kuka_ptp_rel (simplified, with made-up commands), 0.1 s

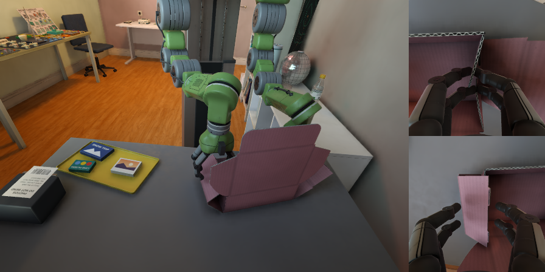R joints -8 2 75 29 51 -135 -32, 558 -129 103, 0 0 -100, -2 100 0, 63, tips 19 -36 146, 18 42 147, -18 43 147, -18 -41 145. L joints -10 0 60 44 48 -131 -34, 544 120 40, 0 0 -100, 2 100 0, 0, tips 18 -1 141, 18 -15 144, -18 -6 139, -18 8 139. Torso joints 628. Base. Camera 987 -275 541, -80 21 -57, 21 98 6

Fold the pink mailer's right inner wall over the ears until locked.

R: GRIP(54.2)
R: SET_index({index_x 0.0, index_y 2.3, index_z -0.1})
R: SET_middle({middle_x 0.0, middle_y -2.3, middle_z 0.0})
R: SET_ring({ring_x 0.0, ring_y 1.3, ring_z 1.0})
